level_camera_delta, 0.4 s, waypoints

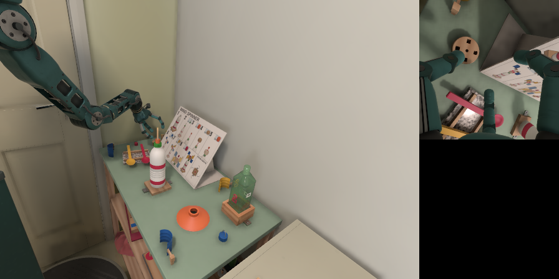R -259 483 1053, 57 81 14, 60 -29 -75, 81, tips 0 -49 153, 42 24 153, -42 24 152. Base. Camera 587, 5 43 90, 99 -11 0

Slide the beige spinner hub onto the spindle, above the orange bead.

R500515500500500500501t500500500i500500500m500500500 B500500500
